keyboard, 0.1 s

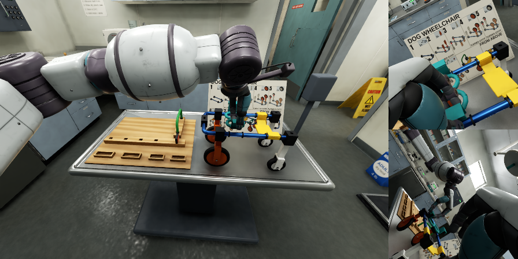R 556 207 230, -44 67 60, -81 -59 7, 46, tips 21 25 154, 29 91 154, 6 91 154. L 153 271 423, 15 99 -4, -10 -2 -99, 22, tips 21 -37 153, 34 -79 154, 9 -79 154. Base. Head 3 36. Camera 508, 0 59 81, 100 0 0

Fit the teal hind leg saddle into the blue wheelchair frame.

L> f2 x15
